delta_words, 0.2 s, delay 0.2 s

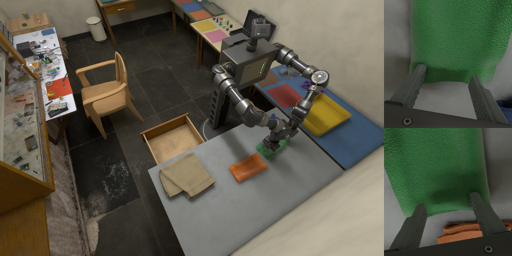R 567 1226 643, 0 100 0, 58 0 -82, 60. L 732 1226 764, 1 100 0, -57 0 82, 60. Base. Camera 2038, 1 83 56, 100 -1 0

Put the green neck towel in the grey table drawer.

R down 23 tipaway 0 L down 23 tipaway 0 B500500500
